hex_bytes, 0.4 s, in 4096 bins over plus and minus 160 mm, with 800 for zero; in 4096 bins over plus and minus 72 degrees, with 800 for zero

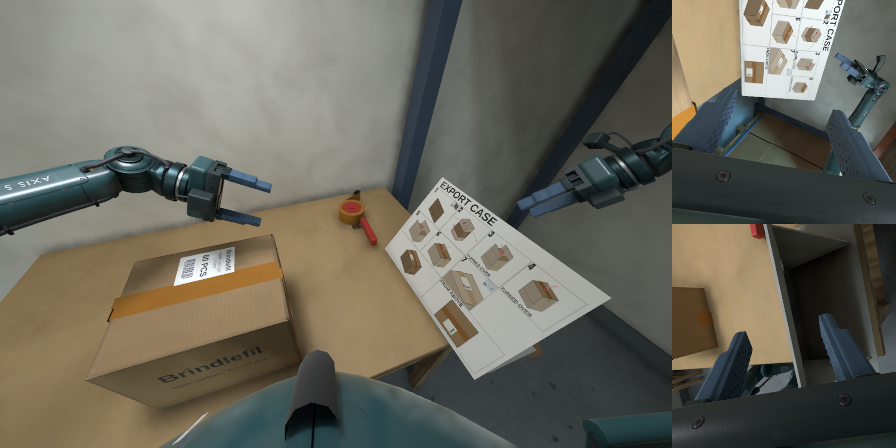R 418 287 383, -55 80 26, 83 48 28, 60. L -154 267 365, 90 42 9, 42 -91 4, 80. Base. Head -4 41. Camera 598, 0 66 75, 100 0 0

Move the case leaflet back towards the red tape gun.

7E37EE85D800800800736800800800800800800463800800800800800
